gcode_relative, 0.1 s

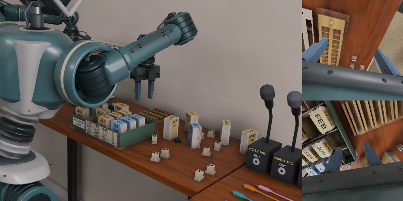R 464 -42 928, 0 0 -100, 99 -17 0, 49. L 381 309 986, -1 1 -100, -100 0 1, 110. Base. Camera -620 -1021 1377, 72 63 -30, 67 -74 5

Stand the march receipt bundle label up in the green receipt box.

T1 G91 G1 X16.7 Y-26.1 Z-2.6 A0.0 B0.1 C-3.1 S48.8
